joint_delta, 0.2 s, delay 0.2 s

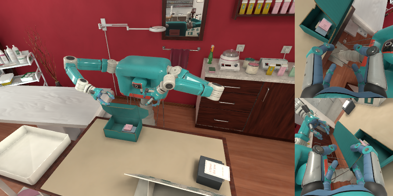R joints 95 74 -90 115 -17 36 -70, 412 -93 253, -5 89 -46, -5 -46 -88, 51, tips 0 -32 123, 30 0 123, 0 32 123, -32 0 123. L joints 63 72 -37 131 -63 70 -23, 323 146 238, -8 -62 -78, -8 -78 62, 66, tips 0 40 123, 39 0 123, 0 -39 123, -40 0 123. Torso joints 396. Base. Camera 1104 427 817, -78 -29 -56, -33 94 -4

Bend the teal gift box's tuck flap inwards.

R547413424369571655687495t500500500i503500501m500495499r500500500 L499500500500500500499501t500499500i500500500m500500500r499500500 B500500500
